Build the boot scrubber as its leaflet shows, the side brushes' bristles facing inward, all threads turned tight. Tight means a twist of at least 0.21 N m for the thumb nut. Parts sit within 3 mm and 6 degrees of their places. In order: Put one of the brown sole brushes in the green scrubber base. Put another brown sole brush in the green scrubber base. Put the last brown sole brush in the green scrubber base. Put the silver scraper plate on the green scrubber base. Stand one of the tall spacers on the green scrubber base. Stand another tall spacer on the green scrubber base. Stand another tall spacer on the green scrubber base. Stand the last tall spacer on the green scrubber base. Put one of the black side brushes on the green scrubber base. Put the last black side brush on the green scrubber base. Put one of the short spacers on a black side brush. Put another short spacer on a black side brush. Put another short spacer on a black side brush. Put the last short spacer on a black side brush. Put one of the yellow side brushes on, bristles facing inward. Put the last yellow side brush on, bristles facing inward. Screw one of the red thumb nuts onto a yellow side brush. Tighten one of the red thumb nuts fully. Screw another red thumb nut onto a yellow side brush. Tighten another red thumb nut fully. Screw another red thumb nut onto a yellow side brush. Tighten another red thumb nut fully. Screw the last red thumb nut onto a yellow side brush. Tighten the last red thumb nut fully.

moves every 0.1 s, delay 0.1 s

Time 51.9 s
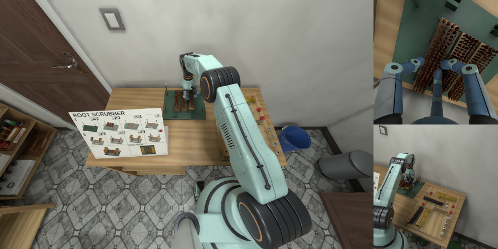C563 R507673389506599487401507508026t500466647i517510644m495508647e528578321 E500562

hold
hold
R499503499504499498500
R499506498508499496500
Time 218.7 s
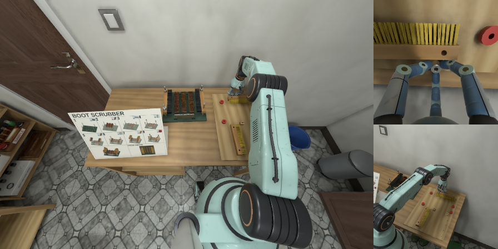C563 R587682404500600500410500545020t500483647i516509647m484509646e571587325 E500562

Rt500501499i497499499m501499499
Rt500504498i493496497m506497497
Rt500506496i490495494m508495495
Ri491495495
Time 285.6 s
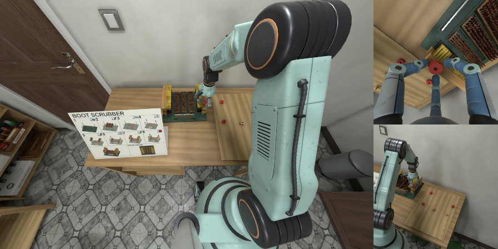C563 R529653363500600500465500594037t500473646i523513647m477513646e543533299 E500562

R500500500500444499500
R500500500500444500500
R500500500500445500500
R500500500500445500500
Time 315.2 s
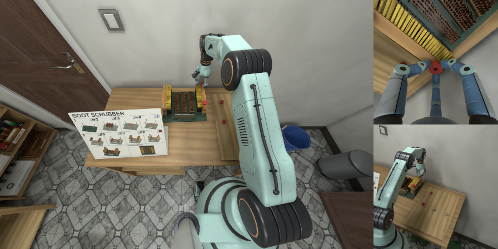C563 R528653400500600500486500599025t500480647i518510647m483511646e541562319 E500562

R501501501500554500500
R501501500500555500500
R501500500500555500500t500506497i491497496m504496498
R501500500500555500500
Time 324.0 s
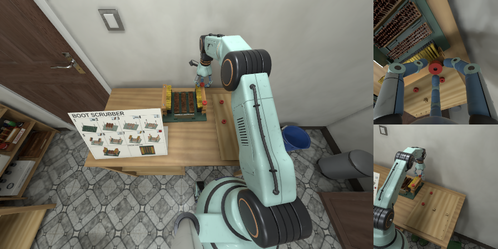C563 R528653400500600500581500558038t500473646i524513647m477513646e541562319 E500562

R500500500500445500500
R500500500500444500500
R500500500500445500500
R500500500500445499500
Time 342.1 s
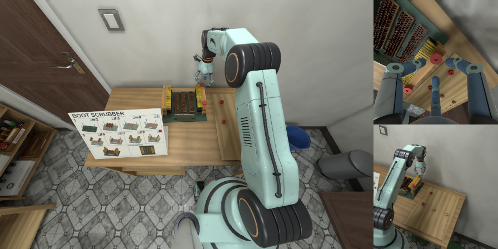C563 R530646397500600500596500527043t500470646i525515646m474515646e542557316 E500562

R516500476500452499500t500499500i501500500m500500501
R516503476500452499500t500499501i501501501
R517504476499452499500m498501501
R517504476499452499500
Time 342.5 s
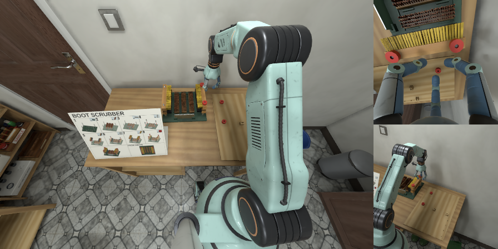C563 R537647386500600501554500584042t500471647i525514646m475514647e546545309 E500562

R516505475499452500500
R516506475499452500500
R516506476500452499500
R516506476500452499500
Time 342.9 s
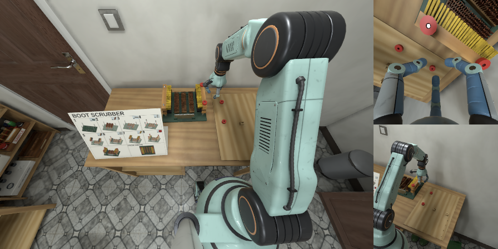C563 R544649375500600500483500599042t500471647i525515647m475515647e549538304 E500562

R517507475499451499500
R517508476499452500500
R516509476499452500500
R516513475500452499500
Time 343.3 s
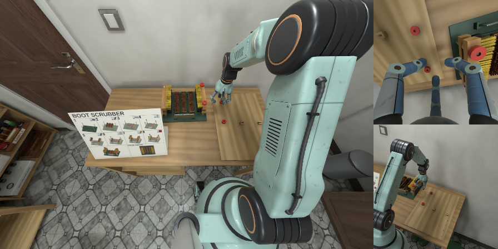C563 R552652364500600500421500561042t500471647i525515647m475515647e552533299 E500562

R517518475500452499500
R516523476500452499500
R516527476500452499500
R515526478499455500500
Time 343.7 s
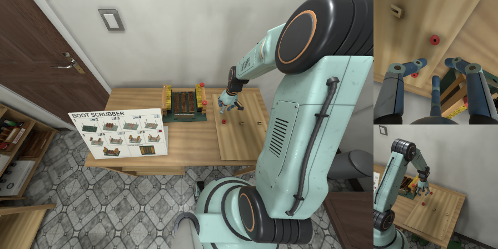C563 R559661353500600501400500492042t500471647i525515647m475515647e556531297 E500562

R513524480499460500500
R509523486500473499500
R504519494500487499500
R502511498
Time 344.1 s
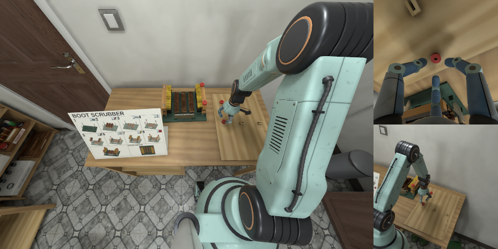C563 R563672346500600500416500445042t500471647i525515647m475515647e559534300 E500562

hold
R500500500
hold
hold
R500507501
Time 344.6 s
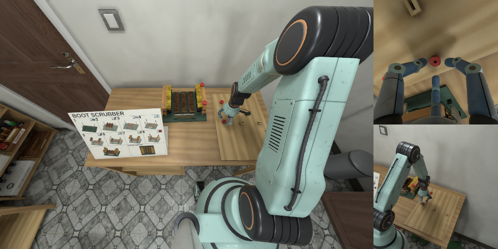C563 R564674345500600500417500444042t500471647i525515647m475515647e559536302 E500562

R501514501
R501515501
R500513500
R500512500
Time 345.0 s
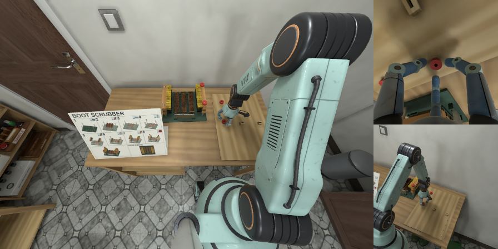C563 R564678346500600499417500444042t500471647i525515647m475515647e560539305 E500562

R500511500
hold
hold
R500500500t500506500i495497500m505497500
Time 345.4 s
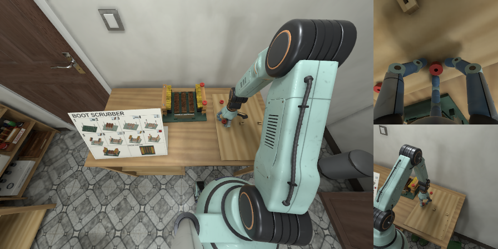C563 R564682346500600499417500444042t500471647i525515647m475515647e560542307 E500562

hold
Rt500506500i495497500m505497500
Rt500506500i495497500m505497500
Rt500506500i495497500m505497500
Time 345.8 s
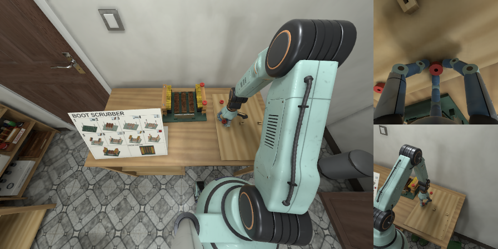C563 R564682346500600500417500444031t500477647i521512647m479512647e560542307 E500562

Rt500506500i495497500m505497500
Rt500504498i495497498m504497498
Rt500506496i492495495m508495495
hold
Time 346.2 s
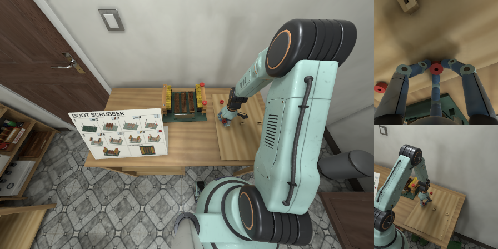C563 R564682346500600500417500444026t500480648i519511648m481511648e560542307 E500562

Ri493496496m508496496
Rm507497497
hold
hold
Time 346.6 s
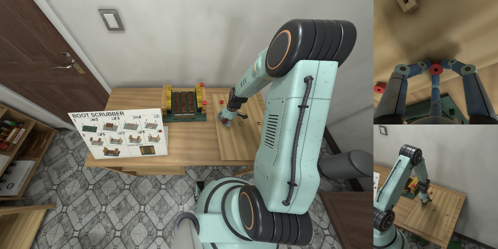C563 R564682346500600500417500444025t500480646i518511646m482510646e560542307 E500562

R500488500
R498475500500499500500
R492466500500497500500
R484464501500494500500
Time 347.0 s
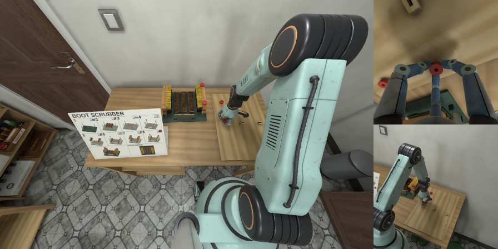C563 R564677346500600500417500444025t500480646i518511646m482510646e559538304 E500562

R477461503500491500500
R474461504500490500500
R478469504500492501500
R484479503499494501500
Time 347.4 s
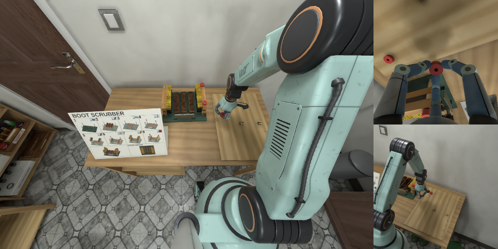C563 R555660347501600501425501434025t500480646i518511646m482510646e554528294 E500562

R486484502499494500500
R482485502500493500500
R474483504500490500500
R468482505500488500500
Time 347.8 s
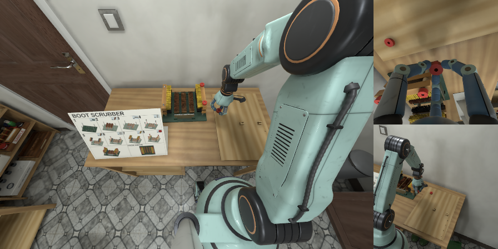C563 R547652348500600500432500427025t500481646i518511646m482510646e551525290 E500562

R473486504500490500500
R480491503500492501500
R480494503500492501500
R474494503500490500500
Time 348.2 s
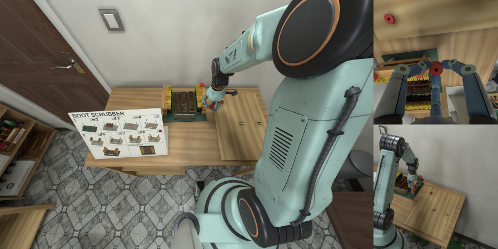C563 R536646350500600500444500417025t500481646i518511646m482510646e547523287 E500562

R463494505500486500500
R456493506499483500500
R454492507500483501500
R453492507500482501500
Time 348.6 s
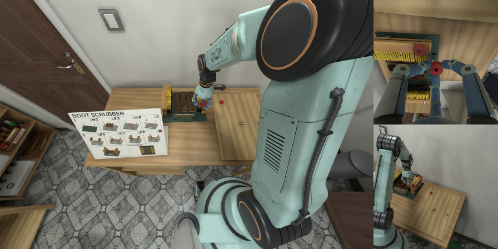C563 R521643352501600500461500408025t500481646i518511646m482510646e540524288 E500562

R454492506500482500500
R453492506500482500500
R453493506500482501500t500505498i494495497m508497497
R453493507500482501500
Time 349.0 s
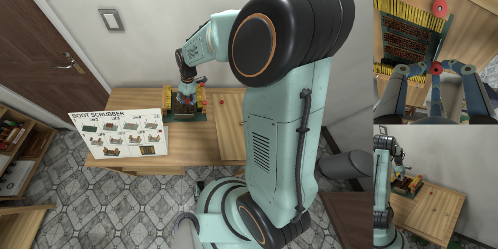C563 R500639355501600500488500401025t500481646i518511646m482510646e531528290 E500562

R454493507500483501500
R454494506500482501500
R455498506500483500500
R459504506500484500500
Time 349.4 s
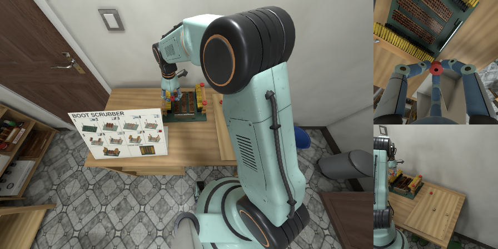C563 R479636358500600500516500401025t500480646i518510646m482511646e521534293 E500562

R474512504500490501500
R488517502501496501500
R497511500501499501500
hold
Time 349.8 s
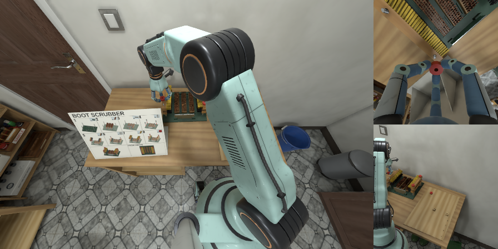C563 R467641360500600500531500405025t500480646i518510646m482511646e514542296 E500562

R501500500
hold
hold
R500500500i493496497m507495497
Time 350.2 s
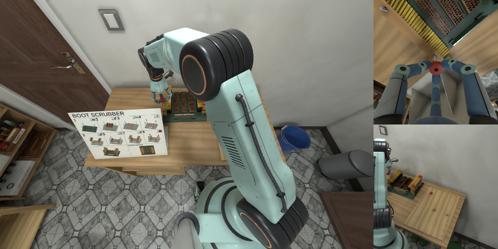C563 R467642360500600500532500405025t500480646i518510646m482511646e514542296 E500562

R500501500
R499509501500500499500
R498517502499500499500
R498519502
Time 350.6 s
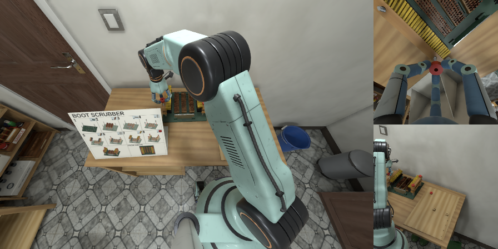C563 R467645360500600500532500405025t500480646i518511646m482510646e513543297 E500562

R499515501
R500511500
R500508500
R500507500
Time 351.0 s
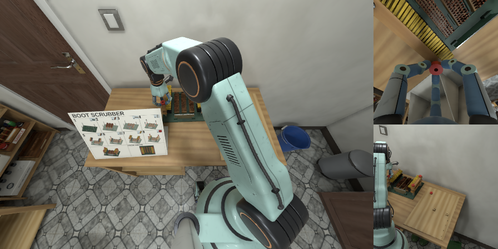C563 R466651360501600499532499405025t500480646i518511646m482510646e512547299 E500562

R500506500
R500504500
hold
hold
R500501500500524500500
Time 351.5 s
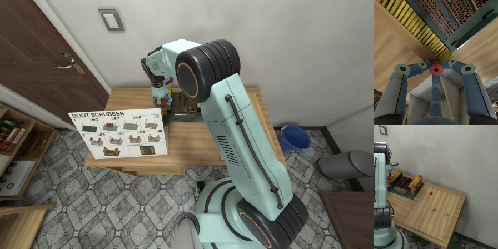C563 R466653360500600499532499405025t500481646i518511646m482510646e511548299 E500562

R500501500500549500500
R500501500500558500500
R499501500500559500500
R499501500500559500500
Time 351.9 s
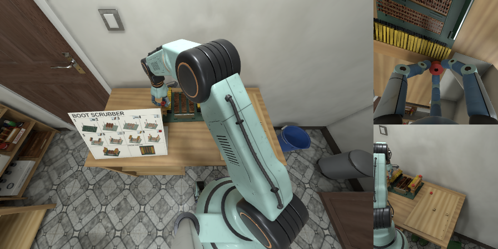C563 R466653360500600499474500403025t500480646i519510646m482511646e512548299 E500562

R499501500500558500500i492497497
R500501500500558500500
R499501500500559500500
R499501500500558500500
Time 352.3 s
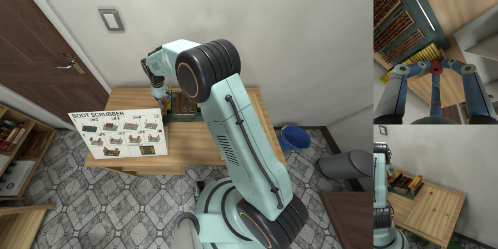C563 R466653360500600500408500460025t500480646i519510646m483510646e511548299 E500562

R499501500500558500500
R499501501500558500500
R499501501500559500500i492499497
R499501500500558500500
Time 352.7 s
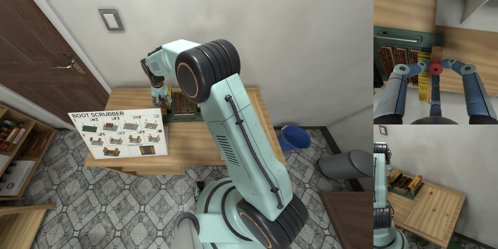C563 R466653360501600499411501546025t500479647i519509646m482510646e511548299 E500562

R499501501500558500500
R499501501500558500500
R499501501501558500500
R499501501501558500500
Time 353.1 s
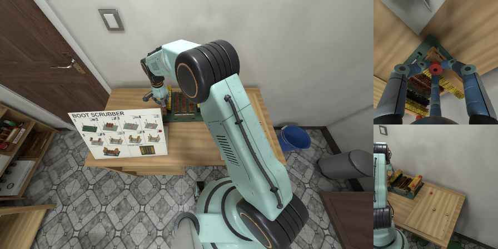C563 R466653360501600499480501598025t500479647i518510646m482509646e511548300 E500562

R500500501500558500500i494497498
R500501501500558500500
R500501501501558500500
R500500501501558500500
